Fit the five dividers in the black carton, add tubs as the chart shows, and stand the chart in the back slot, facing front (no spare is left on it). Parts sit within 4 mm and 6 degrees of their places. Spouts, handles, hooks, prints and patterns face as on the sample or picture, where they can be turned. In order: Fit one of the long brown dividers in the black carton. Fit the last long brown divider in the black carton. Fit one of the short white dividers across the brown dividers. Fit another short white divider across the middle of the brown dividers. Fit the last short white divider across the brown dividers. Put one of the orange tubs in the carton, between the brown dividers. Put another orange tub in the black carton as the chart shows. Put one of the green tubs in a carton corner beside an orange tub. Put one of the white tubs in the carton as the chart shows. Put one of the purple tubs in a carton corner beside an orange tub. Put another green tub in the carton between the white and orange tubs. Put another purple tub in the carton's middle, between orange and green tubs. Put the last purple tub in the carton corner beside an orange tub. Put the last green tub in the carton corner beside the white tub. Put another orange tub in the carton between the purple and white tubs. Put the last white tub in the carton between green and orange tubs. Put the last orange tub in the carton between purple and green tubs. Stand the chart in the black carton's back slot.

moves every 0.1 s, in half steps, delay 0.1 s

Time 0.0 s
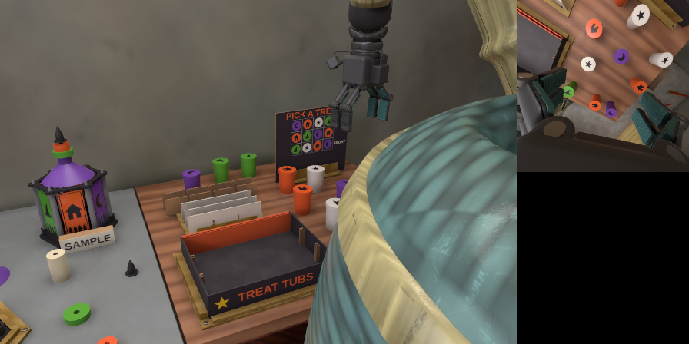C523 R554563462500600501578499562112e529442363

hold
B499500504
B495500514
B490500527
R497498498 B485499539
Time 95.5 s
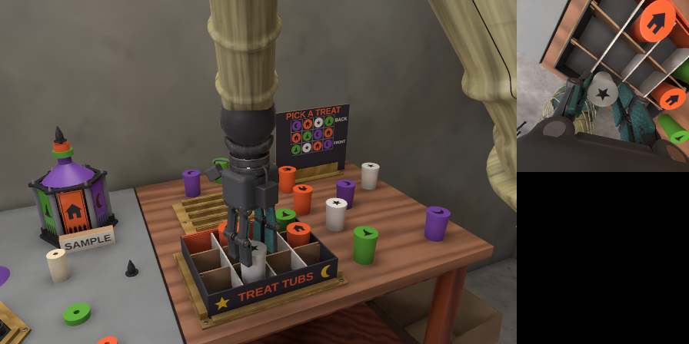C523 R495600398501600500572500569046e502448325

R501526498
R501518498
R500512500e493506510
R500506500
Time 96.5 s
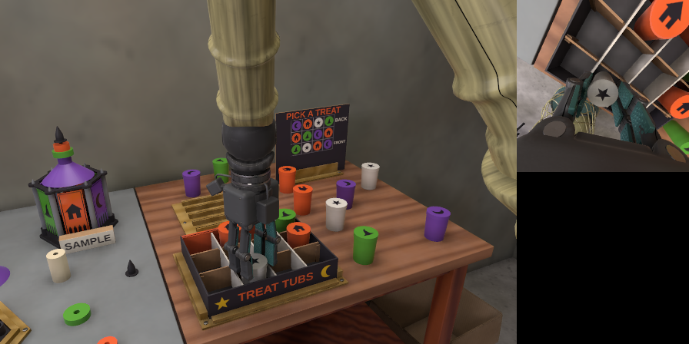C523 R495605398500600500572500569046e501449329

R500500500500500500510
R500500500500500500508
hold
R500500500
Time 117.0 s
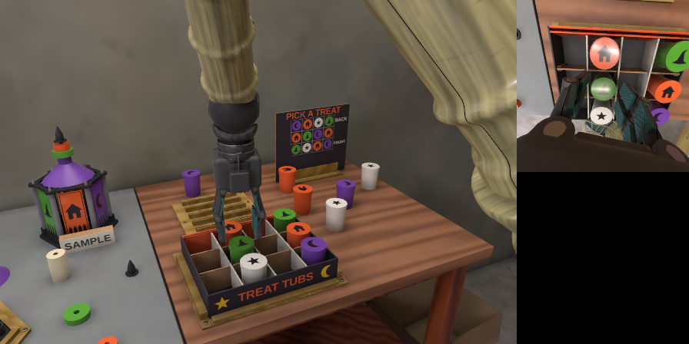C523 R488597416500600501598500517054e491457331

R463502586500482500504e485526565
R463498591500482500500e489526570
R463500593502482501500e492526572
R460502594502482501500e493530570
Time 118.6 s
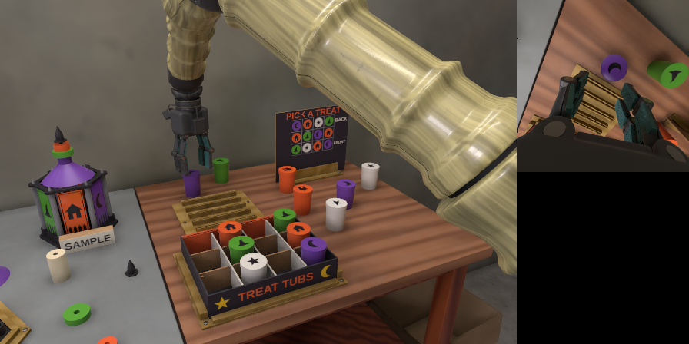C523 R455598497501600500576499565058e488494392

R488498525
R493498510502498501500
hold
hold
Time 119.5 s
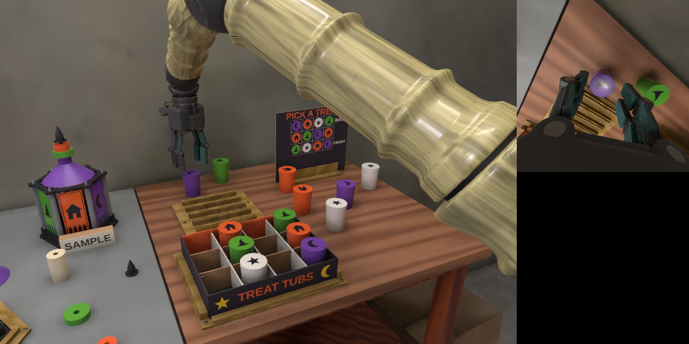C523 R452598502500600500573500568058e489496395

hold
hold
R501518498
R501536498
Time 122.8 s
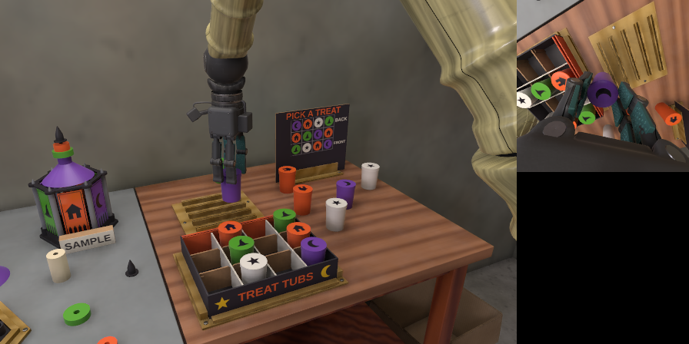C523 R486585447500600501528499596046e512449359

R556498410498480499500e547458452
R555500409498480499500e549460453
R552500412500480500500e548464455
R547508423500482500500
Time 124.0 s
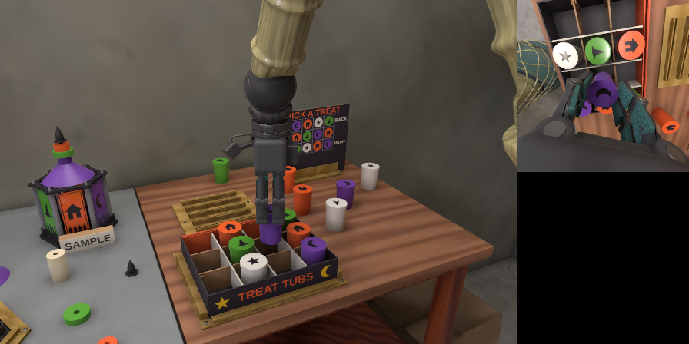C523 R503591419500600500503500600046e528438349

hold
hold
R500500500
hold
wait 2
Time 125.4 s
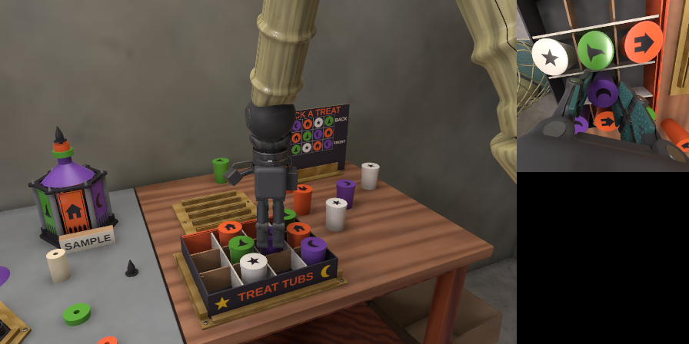C523 R504605419500600500503500600046e524443361

R498504499
hold
hold
R500500500
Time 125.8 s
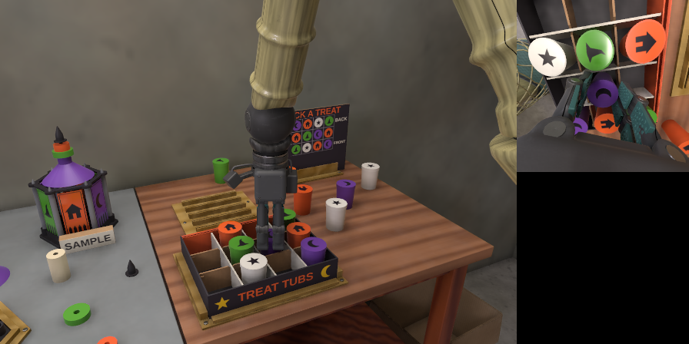C523 R504605419500600500503500600046e524444361

hold
hold
hold
hold
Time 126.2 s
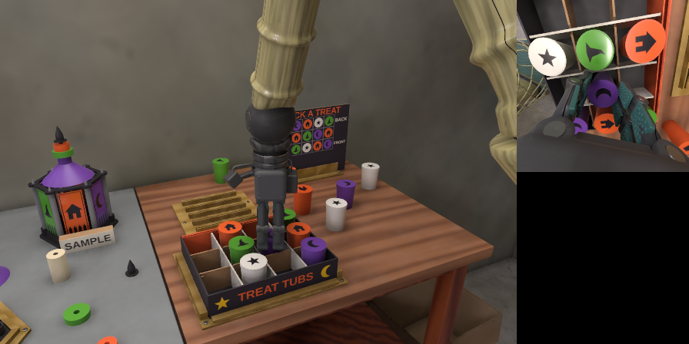C523 R504605419500600500503500600046e524443362

hold
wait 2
R500500500500500500510
R500500500500500500507
hold
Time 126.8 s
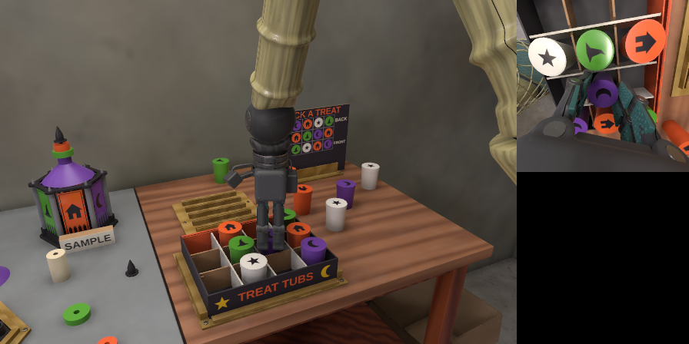C523 R504605419500600500503500600053e524444362

hold
R499492497
R499470497
R503452502
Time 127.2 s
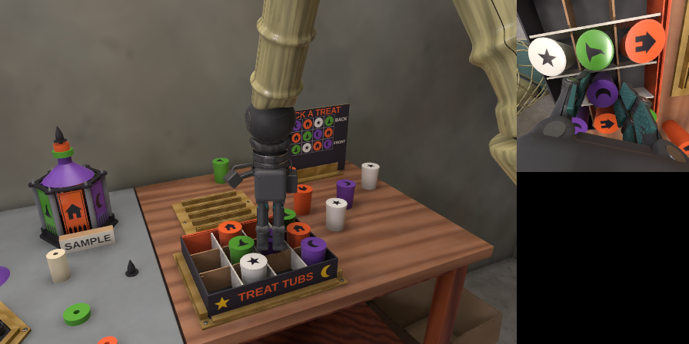C523 R503604419500600500503500600053e525442359

R518464520500496500500
R533488540500492500500
R550502565500490500500
R563502579500488500504e540508559
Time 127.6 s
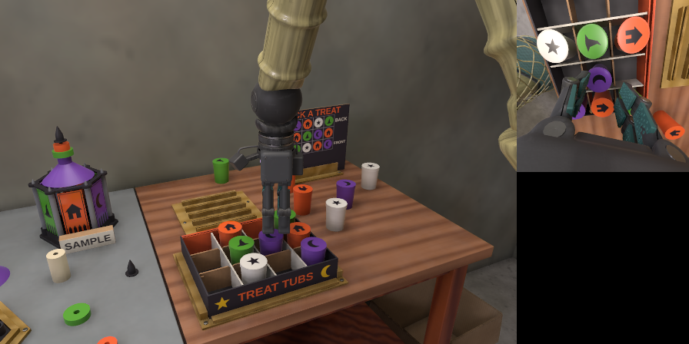C523 R509598425500600500499500600053e532441363

R569498580500484500500
R569498580501484498500
R570500586501484498500
R570500586501484498500
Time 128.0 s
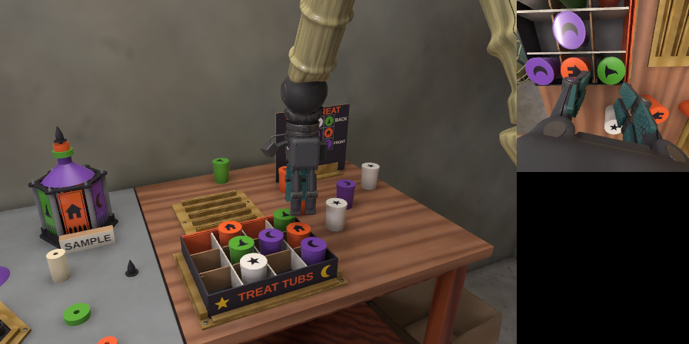C523 R524598444500600500488500599053e544443377

R568498585502486501500e549518553
R569496583503486499500e548520550
R569498583501484498500e544522549
R568500582501484498500e517526543
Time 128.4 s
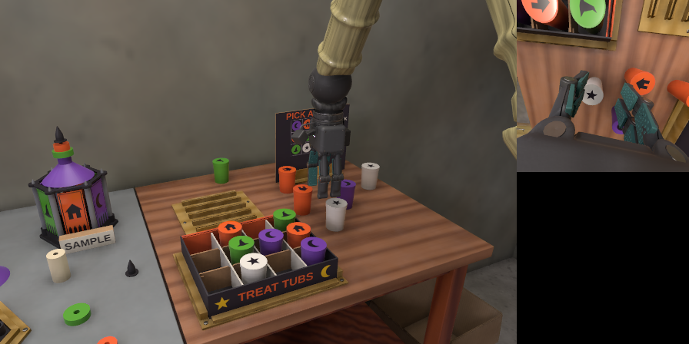C523 R539598462500600500476500597057e555448389

R562500576503486499500e492526536
R551498564503488499500e499522530
R536496546501492498500e496518524
R524498528500496500500e484514513
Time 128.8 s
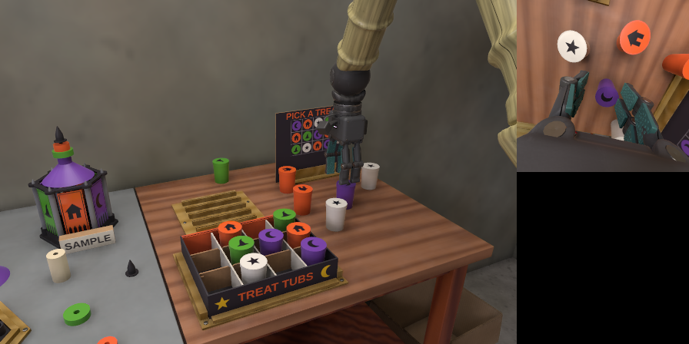C523 R552598478500600500466500594057e556453396

R511498512
R502498501
hold
hold
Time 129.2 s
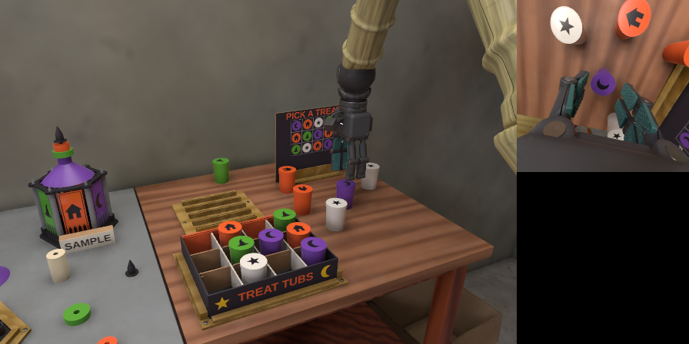C523 R554598481500600500465500594057e554454397

hold
hold
hold
R497498498
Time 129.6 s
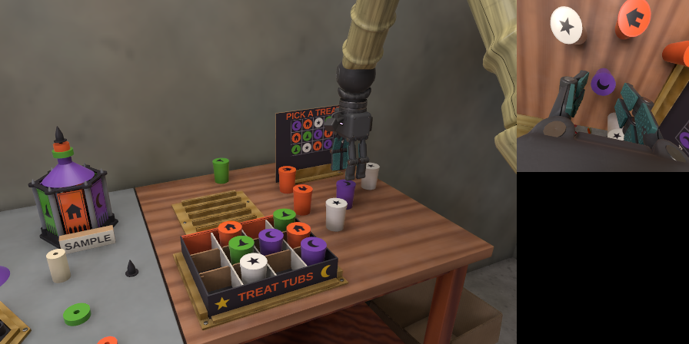C523 R554598481500600500465500594057e554454397

hold
hold
R501498498
hold
R501510498
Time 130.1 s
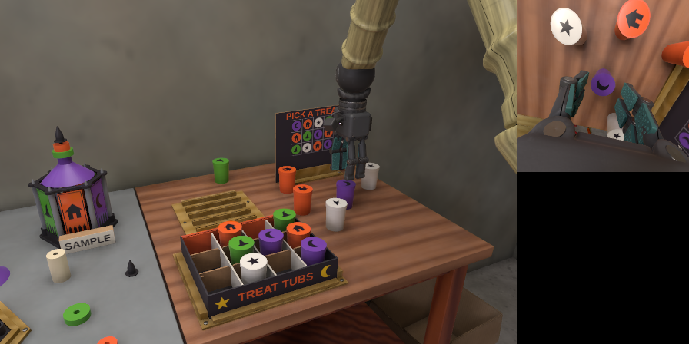C523 R554598481500600500465500594057e554453397

R499530497
R500538500501502498500
R500534500
R499522497
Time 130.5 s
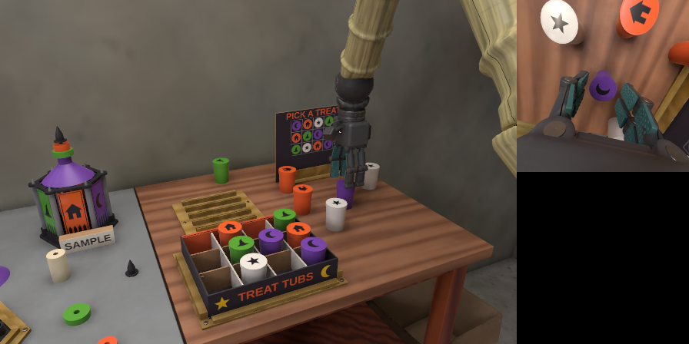C523 R554605481501600500466500594057e553457401

R501510496
R501504498
hold
hold
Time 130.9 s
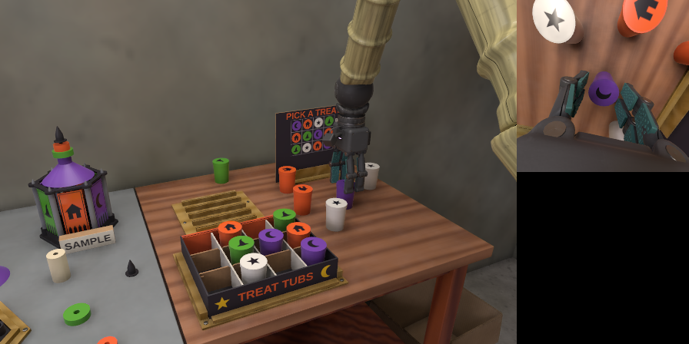C523 R554607481501600500466500594057e553458402

R498498499502500501484
hold
hold
hold
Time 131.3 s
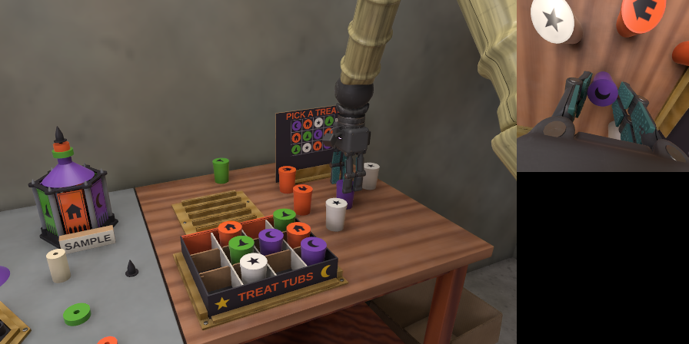C523 R554607481500600501466499594047e554458402

hold
hold
R501478498500504500500
R501456498500508500500
R498440499500520500500e478476465
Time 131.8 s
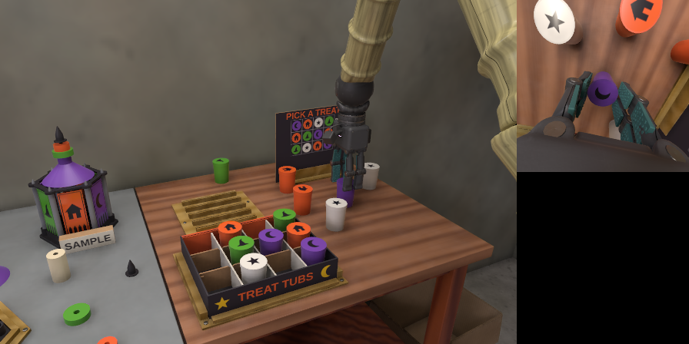C523 R554603481500600501469499595047e554455399

R498434496500530500500e465478462
R496436495500534500500
R496442495500538500500
R492454494498538499500
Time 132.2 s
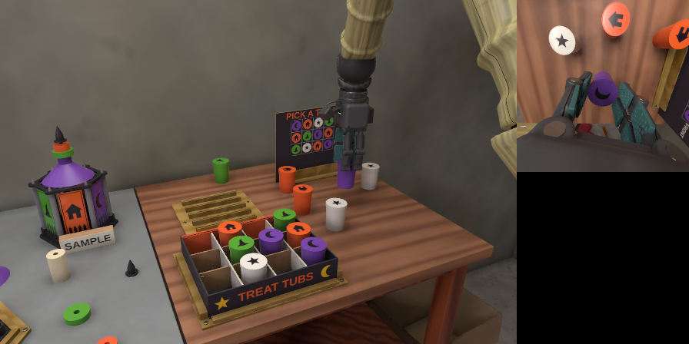C523 R553589480500600501495499600047e546451390

R482466488498536499500
R469476479500536500500
R460486470500538500500e439500466
R454494464500538500500e433504464
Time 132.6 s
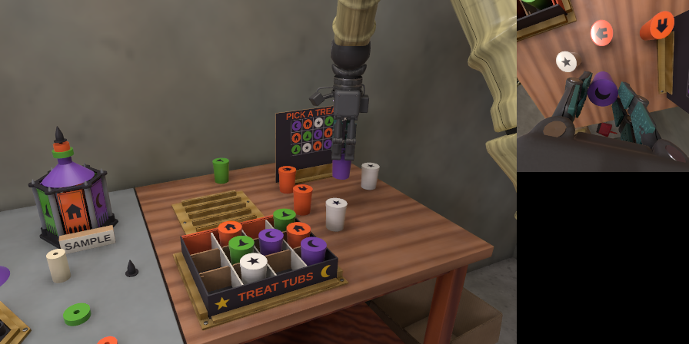C523 R547583476500600501523499597047e535450383

R451498465500536500500e435506463
R451500465500536500500
R451498465500536500500
R450498464499536502500
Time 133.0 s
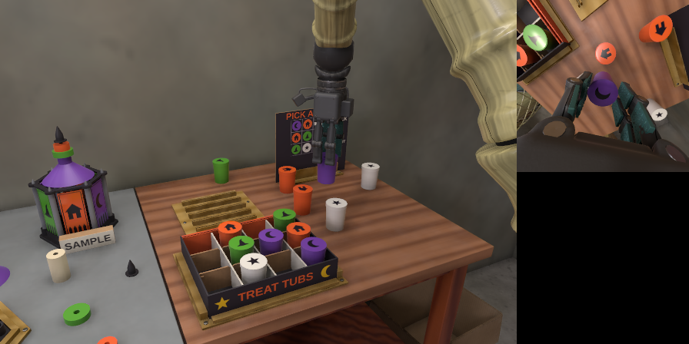C523 R537583468501600501550499587047e521451374

R449500465499536502500
R451500465500538500500e437516457
R451498465500538500500e437520455
R451498465500536500500e443518456
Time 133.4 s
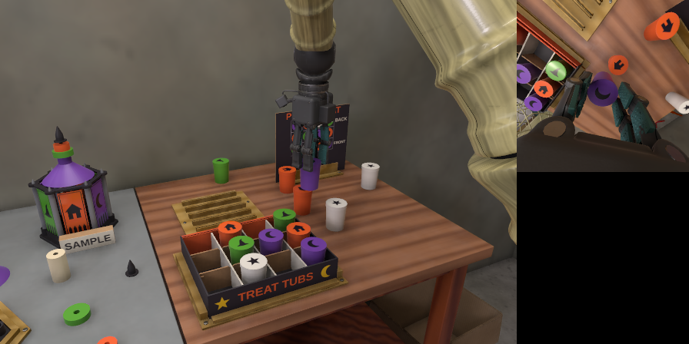C523 R525583461500600501573499569047e508454364

R451498465498536499500e445520456
R451500465500536500500e447520454
R451500465499536502500e448522452
R451498465499536502500e450524452
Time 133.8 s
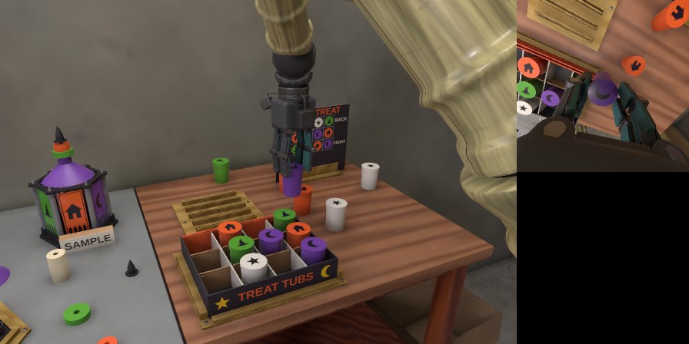C523 R514583453500600501589499546047e495459354

R450498466500538500500e453524451
R451500465500538500500e454524450
R451500465500536500500e457526449
R451500465500536500500e459528450
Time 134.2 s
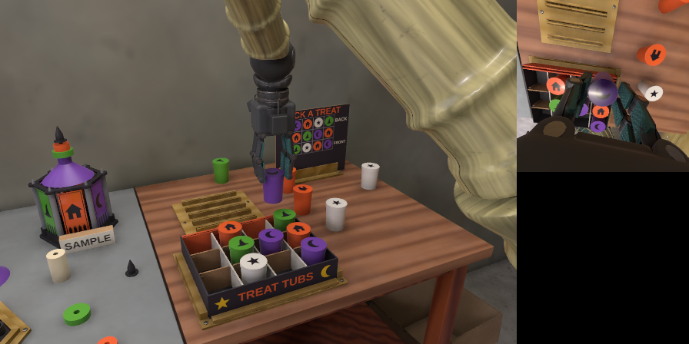C523 R503583445501600501598499519047e485465342

R451498465500536500500e462528450
R451500465499536502500e464530449
R451500465499536502500e466530450
R451498465498538499500
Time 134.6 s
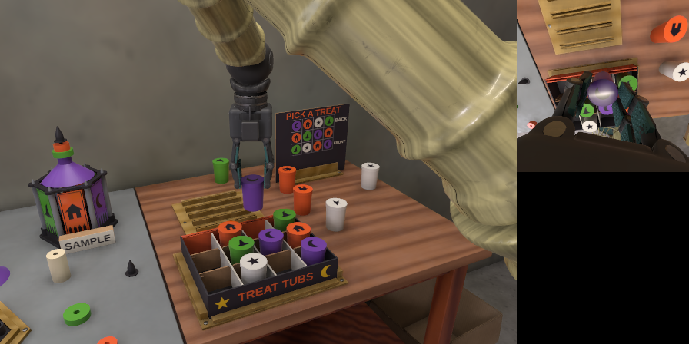C523 R493583437500600501600500490047e477471331

R450498466500538500500
R451500465500536500500e483518454
R451500465500536500500e502496465
R451498465499536502500e518478474
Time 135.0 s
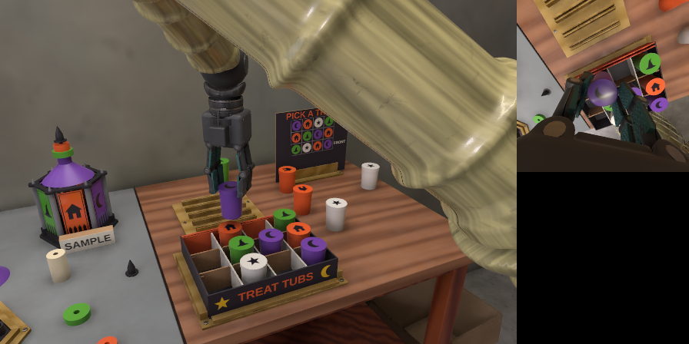C523 R481584430501600501593499462047e473475320

R451498465499536502500e523470480
R453500466500538500500e524472482
R455504470500538500500e522474489
R468518476500536500500e514484500
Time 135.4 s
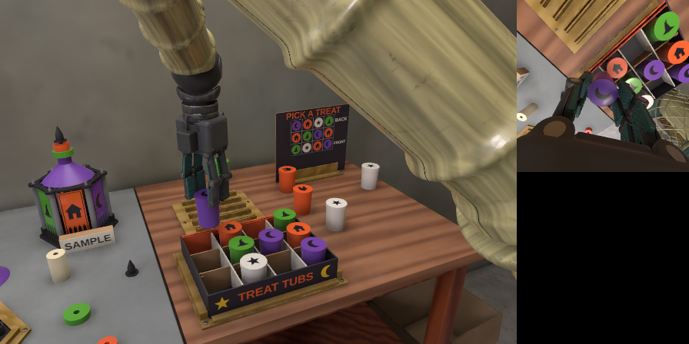C523 R471584422501600500578500437047e478469316

R480530487500534500500e505492511
R492532494500528500500e502498516
R498526499499518502500e502500516
R501514498499510502500e502498511
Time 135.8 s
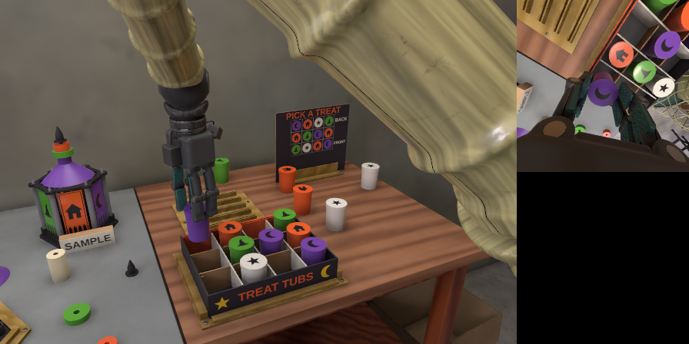C523 R468591421501600500563500423047e478469319

hold
hold
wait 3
R502498501
hold
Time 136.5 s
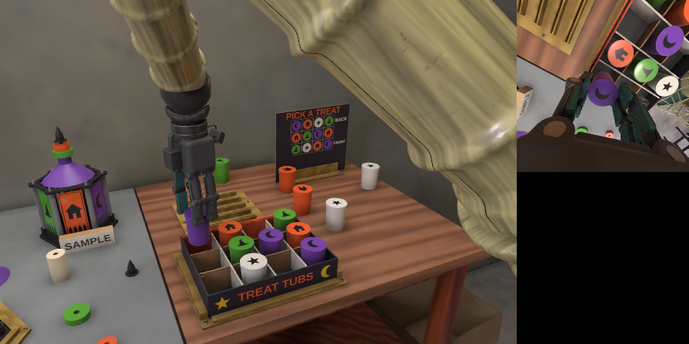C523 R468591421500600500562500422047e478468320

hold
hold
R503518499501508498500e504496512
R504536501503516499500e507494529
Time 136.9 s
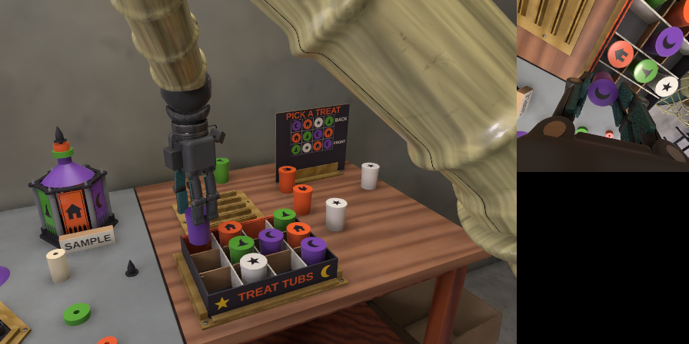C523 R469592421501600500560500420047e479468321

R502544501502514501500e500502529
R500542500
R499536497500500500500
R501526498
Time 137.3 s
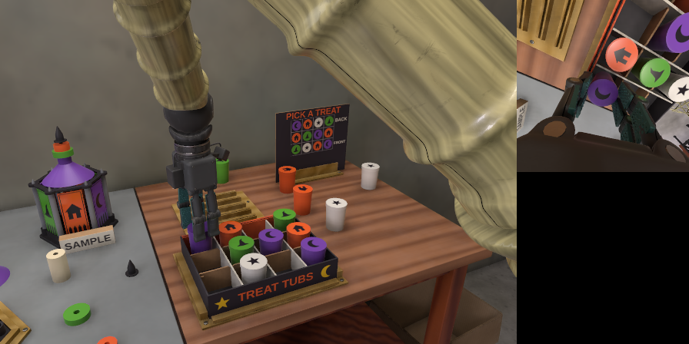C523 R469602421501600500555500417047e478470327

R500516500
R500510500
R499506497
hold
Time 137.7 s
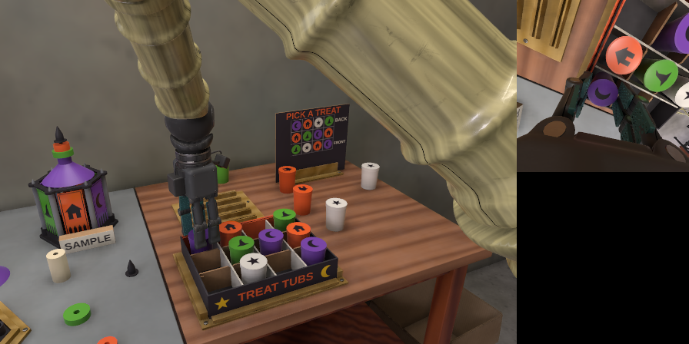C523 R469604421500600501555501417047e477470328

hold
R500500500500500500500
hold
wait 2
R498500499500500500510
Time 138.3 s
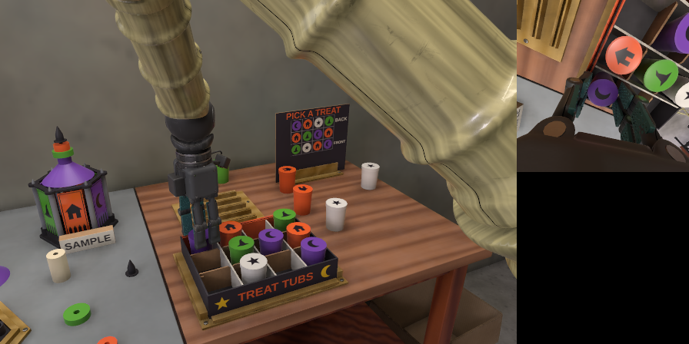C523 R469604421500600501555501417047e477470328

R500500500500500500507
R500500500
hold
hold
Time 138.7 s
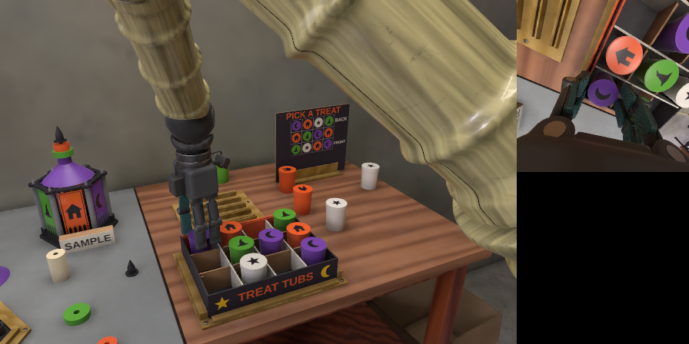C523 R469604421500600501555501417054e477470328

R500478500
R500456500498500499500
R500462517
R501484542
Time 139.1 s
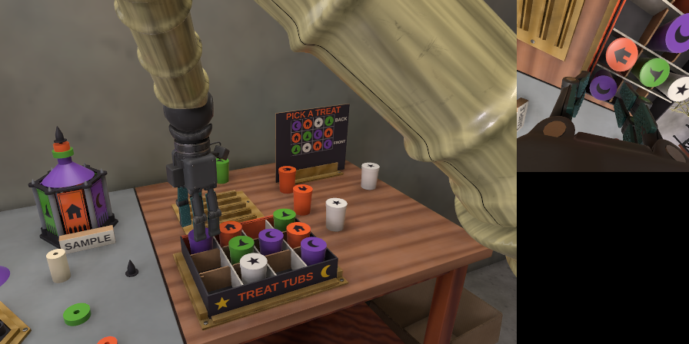C523 R469597422500600500555500417054e479468327

R499502572500500500500
R502502593500498500503e494522576
R504498604e496526584
R503500606e499528587
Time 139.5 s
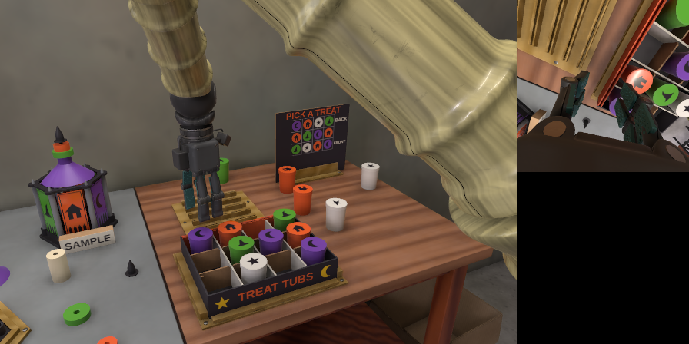C523 R469597442501600500556499417057e478472343

R502500608e502528586
R502500608e505530585
R503500606e509534583
R501500605e511538583
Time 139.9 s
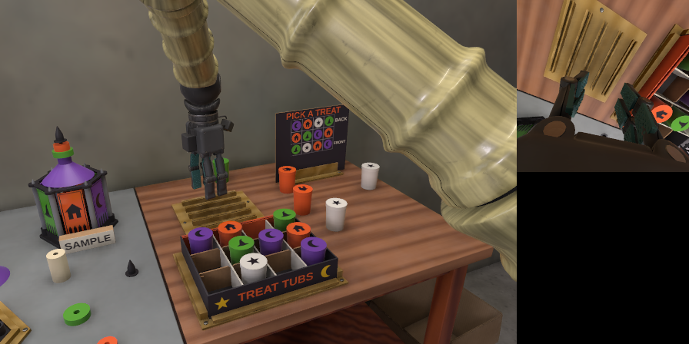C523 R470598466501600500556499417057e479479362

R500500607502498501500e513540584
R502500608e516542583
R503500606e520546584
R503498606e523548583
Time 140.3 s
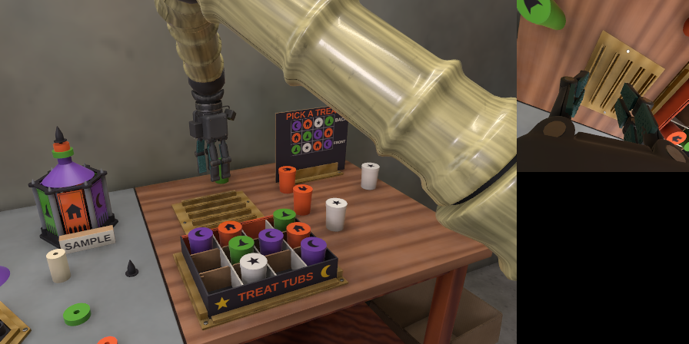C523 R470598490501600499557499418057e482489381

R500498607e528554584
R500500607e532558585
R501500598e534558579
R502500586e533554569
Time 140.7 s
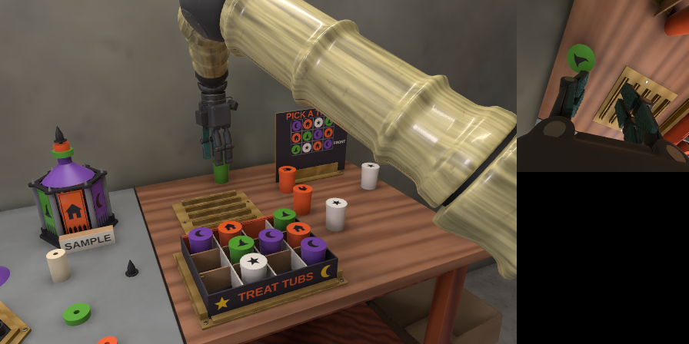C523 R471598513501600499557499418057e489502400

R501498563e527546552
R498498542e520532535
R498498521502498501500e510516517
hold
